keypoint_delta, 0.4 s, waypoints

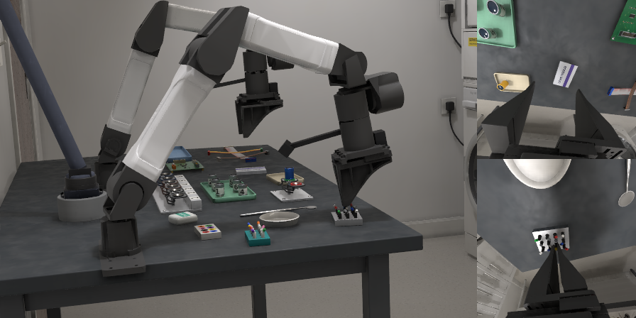R 180 324 1433, 16 99 1, -6 0 100, 5. L -2 254 1947, 4 100 0, -14 1 99, 75. Camera 364, -1 16 99, 100 5 0

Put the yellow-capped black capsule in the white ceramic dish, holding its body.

R449472499506499508506498498
